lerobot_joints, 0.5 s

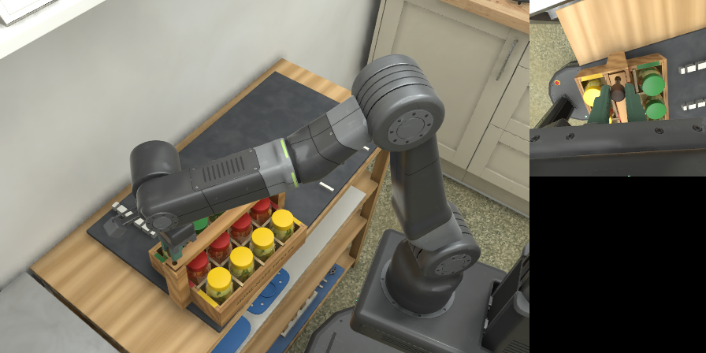R joints -37 32 73 0 75 -29, 514 263 215, 0 0 -100, 92 -40 0, 18. Torso joints 426. Base. Camera 158 679 1056, 25 -59 -77, -91 -42 3
{"j1.pos": -37.2, "j2.pos": 31.8, "j3.pos": 73.0, "j4.pos": -0.2, "j5.pos": 75.3, "j6.pos": -29.1, "grip.pos": 17, "t1.pos": 426.1, "forward.pos": 0.0, "left.pos": 0.0, "turn_left.pos": 0.0}

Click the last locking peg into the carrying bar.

{"j1.pos": -37.2, "j2.pos": 32.4, "j3.pos": 74.4, "j4.pos": -0.2, "j5.pos": 73.3, "j6.pos": -29.1, "grip.pos": 0, "t1.pos": 426.1, "forward.pos": 0.0, "left.pos": 0.1, "turn_left.pos": 0.0}
